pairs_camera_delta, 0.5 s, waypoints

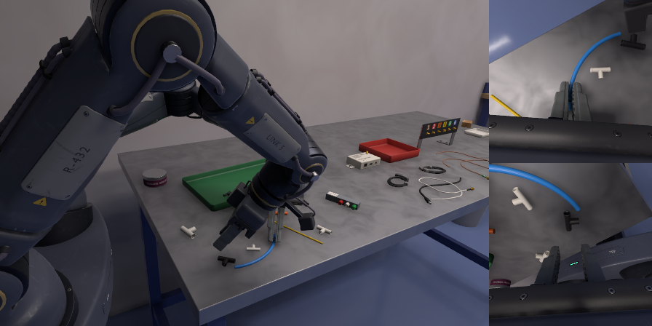R -40 143 621, -58 69 43, -24 37 -90, 28. L 65 158 699, -10 97 -21, -99 -8 12, 5. Camera 427, 3 -92 -38

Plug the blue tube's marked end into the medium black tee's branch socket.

R: position x=+0 y=+1 z=+1 grip=-1 | L: position x=-12 y=-43 z=-15 rotation rx=-0.2 ry=-2.3 rz=+1.5 grip=-5
